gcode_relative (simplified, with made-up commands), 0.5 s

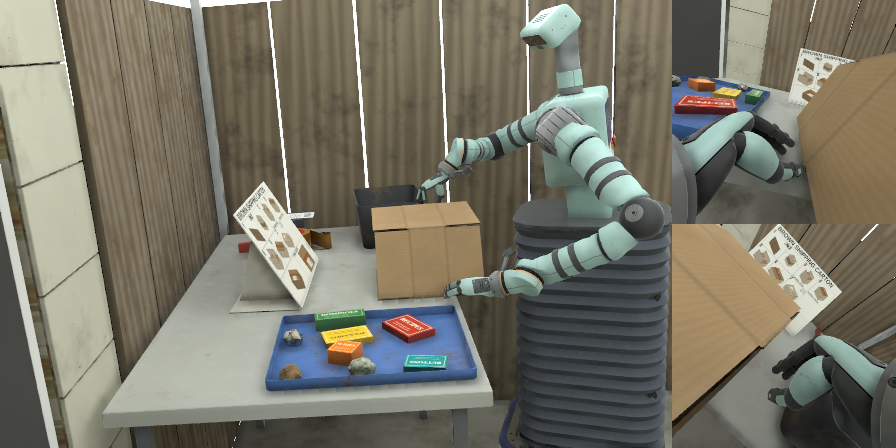R 438 -1 145, 4 10 -99, 90 42 8, 20, tips 9 21 104, 19 52 108, 2 56 107. L 280 369 25, 68 -56 -48, -69 -72 -13, 24, tips 10 -21 105, 20 -57 108, 3 -57 107. Base. Camera -132 2004 660, 39 -88 -25, -92 -39 -8

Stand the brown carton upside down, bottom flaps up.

T1 G91 G1 X8.4 Y14.4 Z-20.3 A22.5 B-11.3 C8.0 S60.4
T1 M100 (thumb) 1.6 -3.4 0.3
T1 M100 (index) -0.8 5.0 -0.8
T1 M100 (middle) 1.4 5.8 -1.2
T2 G91 G1 X7.3 Y2.9 Z22.5 A21.5 B-1.6 C-13.4 S60.9
T2 M100 (thumb) 1.4 2.5 -0.2
T2 M100 (index) -1.1 -5.5 -2.1
T2 M100 (middle) 0.7 -6.9 -1.5
